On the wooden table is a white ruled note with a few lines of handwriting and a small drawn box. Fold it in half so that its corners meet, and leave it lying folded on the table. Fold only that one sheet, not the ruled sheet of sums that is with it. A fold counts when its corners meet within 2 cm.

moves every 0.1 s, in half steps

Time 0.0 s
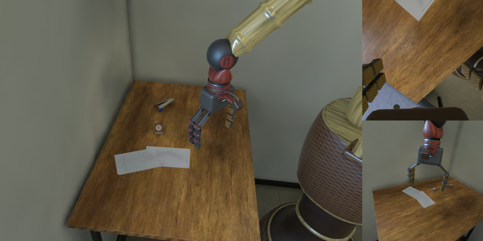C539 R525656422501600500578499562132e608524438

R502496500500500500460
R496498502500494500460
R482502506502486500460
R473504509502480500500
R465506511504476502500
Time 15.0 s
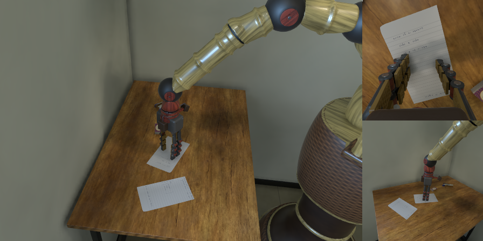C539 R491706455500600500425500566049e570566452

R502508498500510502500
R504504498500520502500
R504504496500526500500
R502504496500528500500
R502504496500532502500
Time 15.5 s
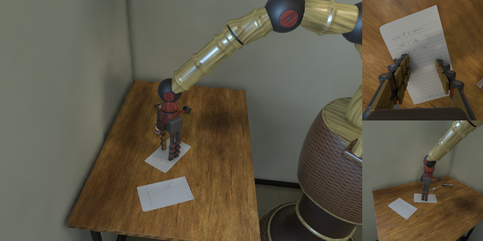C539 R490706455500600500437500578049e570567452

R504504496500534502500
R503504494500536500500
R501504494500538500500
R501504494500540500500
R503504494500540500500
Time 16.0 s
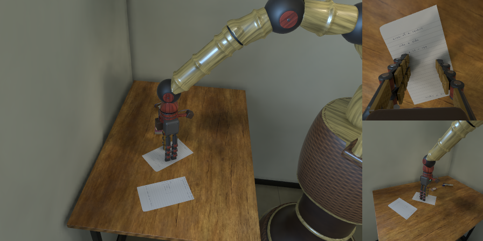C539 R489706454500600500468500595049e570567451

R505504493500540500500
R505504493500540500500
R503504494500540500500
R503504494500538500500
R503504494500538500500
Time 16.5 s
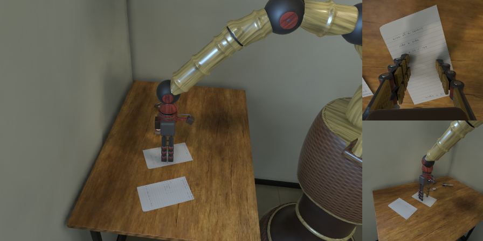C539 R489706453500600500499500600049e569567451

R504504496500536500500
R504504496500534500500
R506504495500532500500
R506504495500528500500
R506504497500524500500
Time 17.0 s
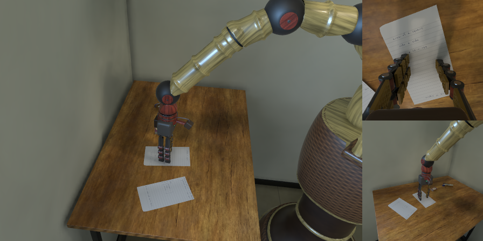C539 R489706452500600500529500596049e569567450

R504498498500514500500
R506490497500506500540
R504476500500502500540
R504466500500500502540
R502472500500500502540
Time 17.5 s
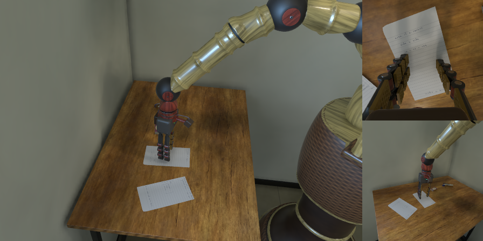C539 R489702451499600500533500594054e571565450

R504488500500500500540
R502496500500500500540
R502498500500500500540
R504496500500500500540
R504494500500500500533
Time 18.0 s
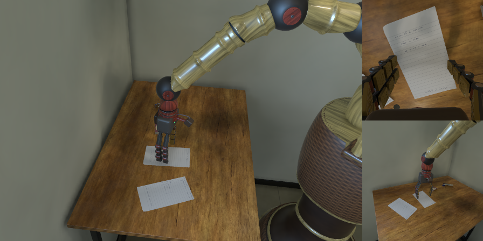C539 R489701451500600500533500594096e571564450

hold
R502496500
hold
hold
hold
hold
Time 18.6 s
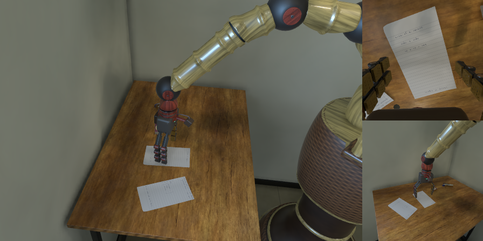C539 R489701451500600500533500594116e571564450

R510492479500490500500
R518490456500480500500
R520488442500476500500
R520490442500474500500
R519492446500474500500
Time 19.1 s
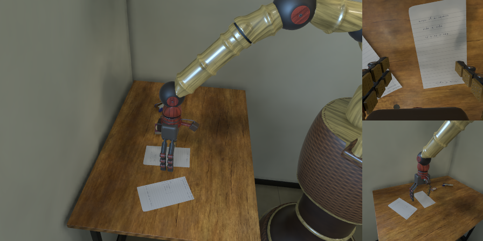C539 R492700441500600500518500598115e573561444

R521496446500476500500
R521498446500476500500
R521500446500474500500
R521504446500474500500
R521508446500476500500
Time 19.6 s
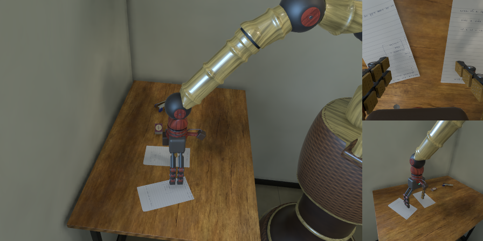C539 R497701425500600501492499600115e575560436

R519510444500476500500
R519512446500476500500
R521516446498474500500
R519514450498476500500
R513508467500486500500
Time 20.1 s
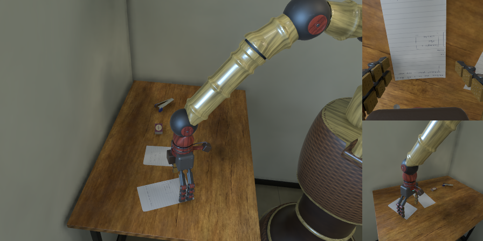C539 R502705412500600501471499596115e576561429

hold
hold
R502496502498500500500
hold
hold
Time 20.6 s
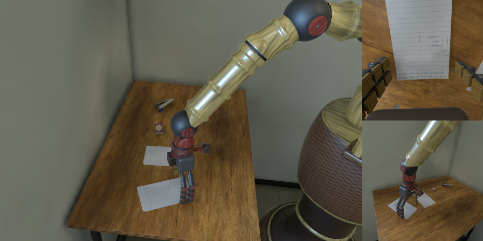C539 R502706411500600500470500595115e576562428

R502506500500498500500
R502516500
R502520500
R502514500500500500492
R502504500
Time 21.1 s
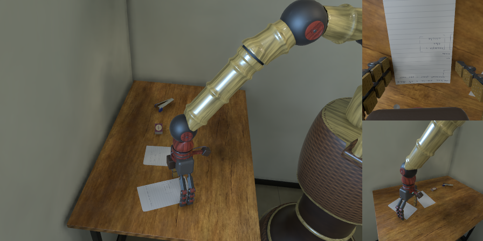C539 R501709411500600500469500595116e574565428

R502502500500500502490
R502500500
hold
R502498500500500500490
R504500500500500500490
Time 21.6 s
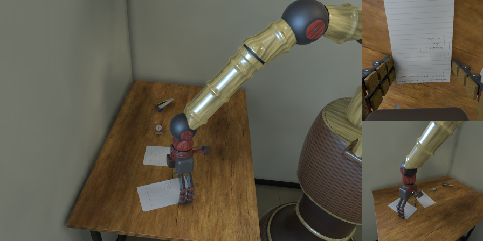C539 R501708411500600500470500595105e574564428

R506500499500500500490
R506498499500498500490
R506500499500498500490
hold
R506502499500500502500
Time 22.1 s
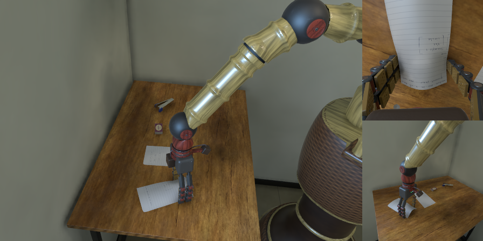C539 R501707411500600500469500595089e575564428

R506504501
hold
R506504501500500500490
hold
hold
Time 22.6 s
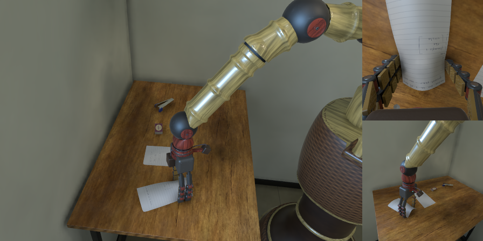C539 R501707411500600500469500595080e575563428

R506506499
R506506499500500500497
hold
R506508501500500500490
R506506501500500500490
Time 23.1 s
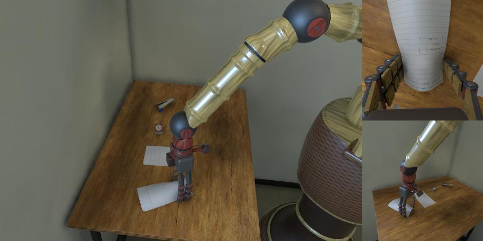C539 R501706411500600500469500595073e575563428

R506506501500500500490
hold
R506508499500500500497
hold
R506508499500500500490
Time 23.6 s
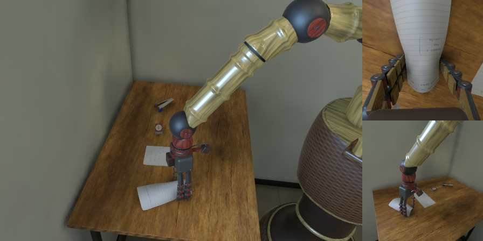C539 R501706411500600500470500595064e575563428

R508508501500500502490
R508506501500500502490
R506506501500498500490
R506504503500498500490
R506504501500500500490
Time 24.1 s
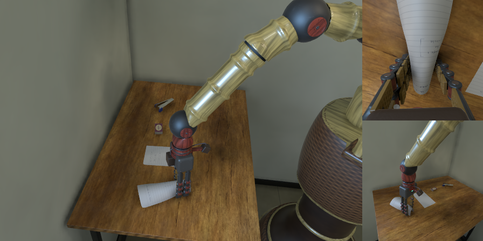C539 R501706411500600500469500595044e575563428

R508504499500500500490
R508504499500500500490
R508504499500500500490
R506504501500500500490
R506504501500500500490
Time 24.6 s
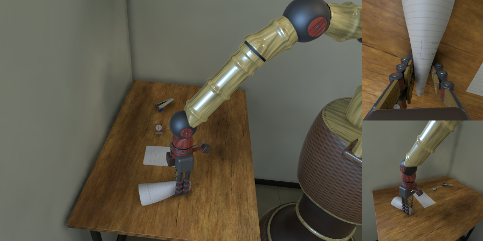C539 R501706411500600500469500595027e575563428

R506502501500500500490
R504502500500500500490
R504502500500500502491
R504500500500500502493
hold
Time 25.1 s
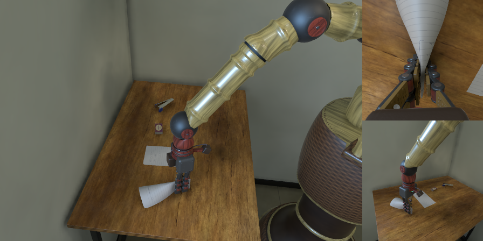C539 R501706411500600500469500595006e575563428

R504498502500500500495
hold
hold
hold
hold
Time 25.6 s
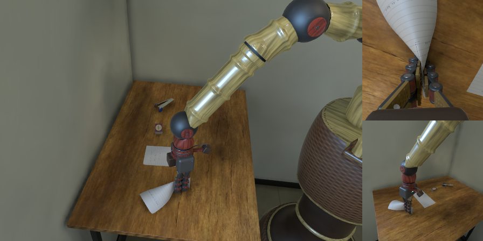C539 R501706411500600500470500595001e575563428

hold
R502498500500500500540
R502494500500500500540
R502490500500500500540
R502486500500498502540
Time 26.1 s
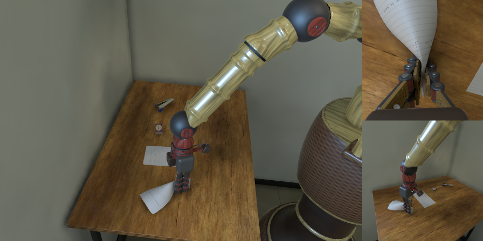C539 R501706411500600500470500595010e575562428

R504486500500498502540
R504486500500500500540
R502488498500500500540
R500490498500500500540
R498492498500500500540
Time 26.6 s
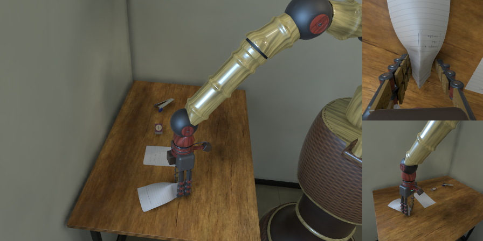C539 R501704411500600500469500595053e576561428

R496492498500500500540
R492492497500502500540
R481492494500502500540
R471494493500502500540
R463498490500502500540
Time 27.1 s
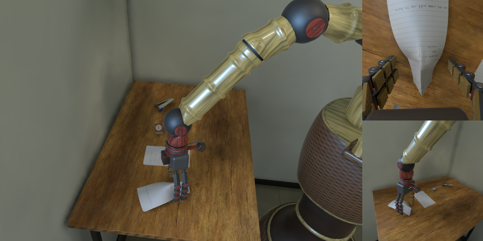C539 R496703410500600500470500595097e574563427

R452500487500502502532
R446502485500504502500
R444504485
R448502485500504500500
R452502487
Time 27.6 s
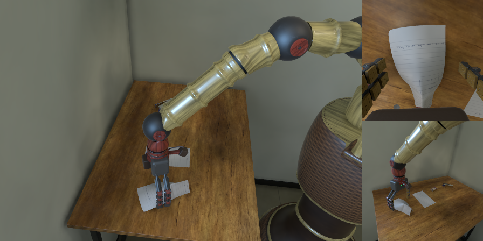C539 R482705406501600500473500596125e568574426

R463506490500502502500
R473510493
R487506495498502502500
R496500498
hold
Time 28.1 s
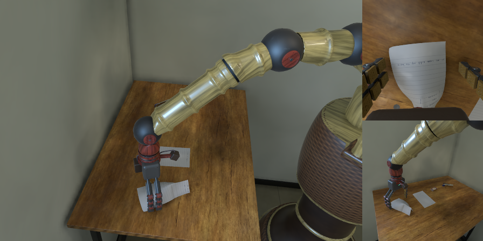C539 R476707405500600500474500597125e565582425

hold
R504496500
hold
R504496498500498500490
R505496491500494500500
R507498489500490502500
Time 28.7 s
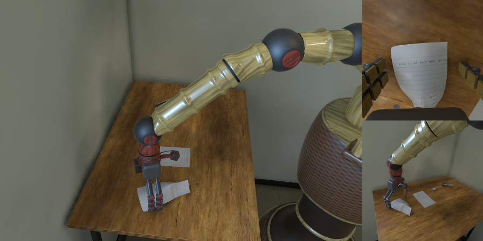C539 R477707404500600500472500596125e565582425

R507502491
R506508497
R504512500
R502512502500500500489
hold
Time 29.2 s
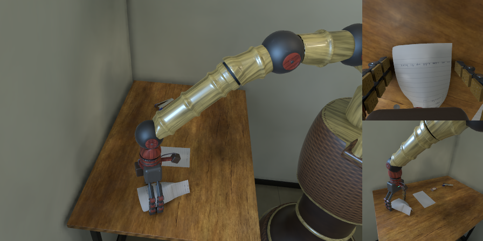C539 R477709403500600500470500595113e565583424

R502502500500500500490
R504504500500500500488
R506506499500500500490
R506506501500500500490
R506508501500500500490
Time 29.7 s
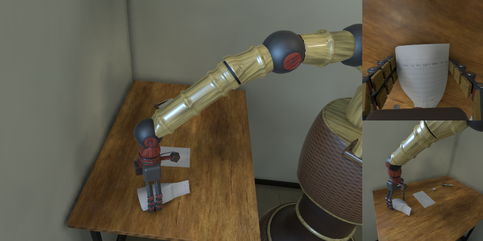C539 R477707403500600500470500595095e565583424

R506506501500500500490
R508504501500500500490
R508504501500500500490
R508502501500500500490
R508500501500500500490
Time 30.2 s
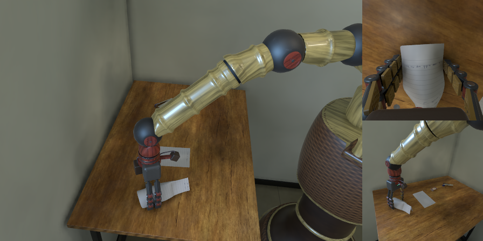C539 R476706403500600500470500595076e565582424

R508500501500500500490
R506500501500500500490
R506498501500500500490
R506500501500500500490
R506500501500500502490
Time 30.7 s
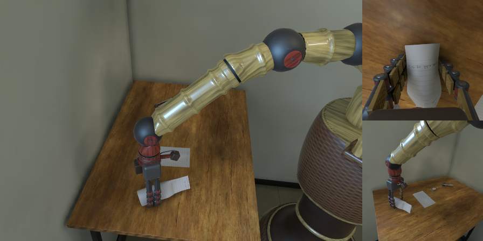C539 R477706403500600500470500595057e565581424

R506502501500500502490
R504502502500500500490
R504502502500500500490
R504502502500500500490
R506502497500500500490
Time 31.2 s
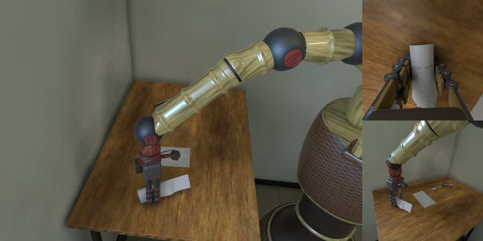C539 R477706403500600500470500595037e565581424

R504502500500500500490
R504502500500500500490
R504502502500500500490
R504502502500500502490
R504502500500498502490
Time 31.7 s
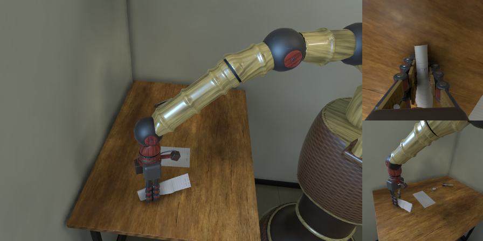C539 R477706403500600500470500595014e565581424

R504500502500498500491
R504500502500500500493
R502500502500500502494
hold
R504496500500500500500
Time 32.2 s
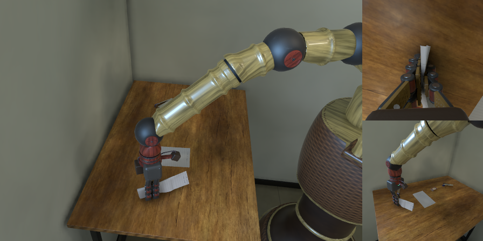C539 R477707403500600500470500595001e565581424

hold
hold
hold
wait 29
R502496500500500500531
hold
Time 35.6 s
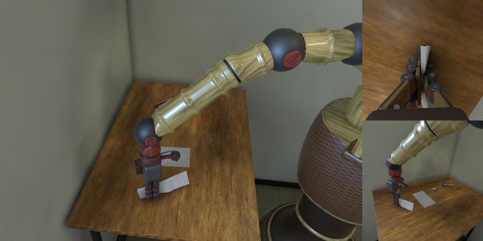C539 R477707403500600500470500595001e565581424

hold
hold
hold
hold
hold
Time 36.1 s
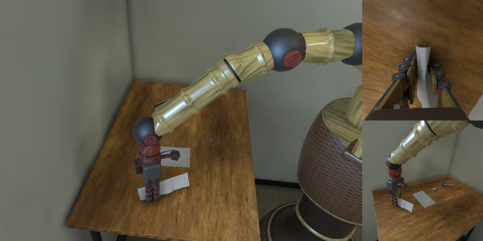C539 R477706403500600500470500595025e565581424

hold
R504502500500500502528
R504496500
R504490500
R506482499
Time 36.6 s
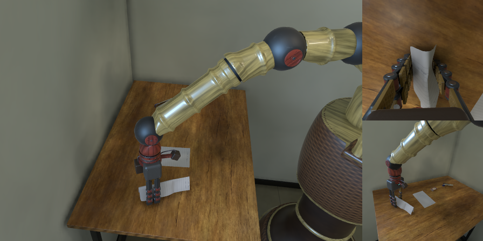C539 R477706403500600500470500595039e565581424

R506474499
R512472503
R523474506
R537480510
R548484515
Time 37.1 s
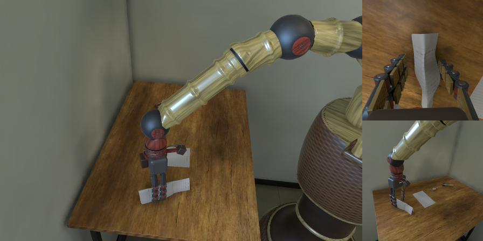C539 R482700404499600500470500595058e568573425

R552490517
R550494515
R535498509
hold
hold
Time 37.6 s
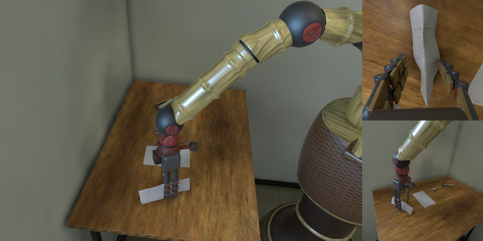C539 R490700407499600500470500595058e572565426

R502496500500500498460
R504496500500500500460
R504494502500500500460
hold
hold
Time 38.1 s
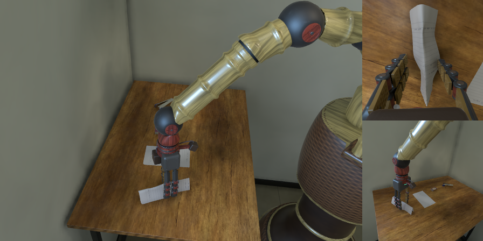C539 R490700407500600500470500595052e572565426

R502498500500500500460
R502496500500500500460
R502496500500500500460
hold
hold
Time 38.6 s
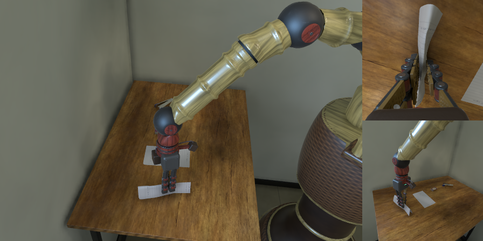C539 R490700407500600500470500595009e572566426

hold
hold
hold
hold
hold
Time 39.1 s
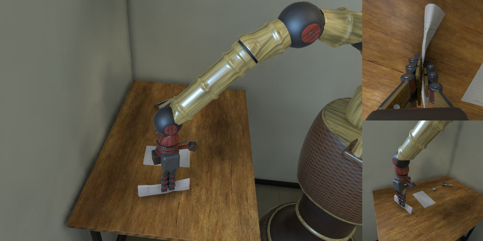C539 R490700407500600500470500595001e572566426

R502496502490500497500
R501496506475500492500
R499496510465500489500
R499498512461500488500
R501500510459500488500
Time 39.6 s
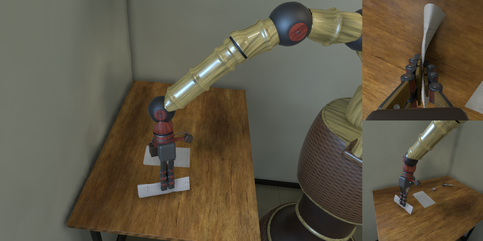C539 R490700409508597476471526592001e569568435

R499500508459500488500
R499500506459500488500
R499500506459500490500
R501504508459500488500
R503506508461500488529
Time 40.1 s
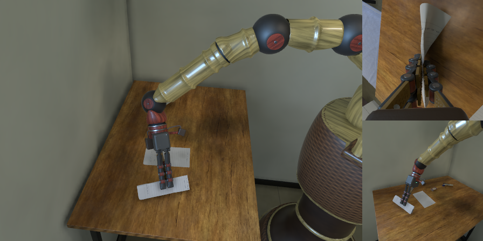C539 R489701410517583447475556579001e563581448

R503506506461500488500
R500504504461500490500
R503502506469500493500
R503498506
R503490506496500498500
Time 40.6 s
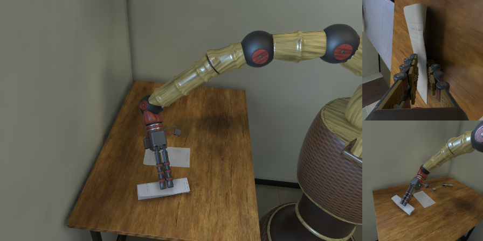C539 R488703412523565427480576562017e559596456

R501488508
R498488516
R494490525
R493488533
R492486539
